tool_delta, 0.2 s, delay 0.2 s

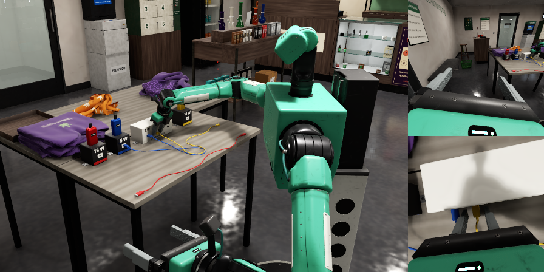R -233 721 1756, -30 92 25, 60 -1 80, 38. L -93 470 585, -77 7 64, 64 21 74, 110. Base. Camera 772, 0 39 92, 100 -1 0

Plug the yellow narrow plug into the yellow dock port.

R496504458496500510500 L500500500 B500500500
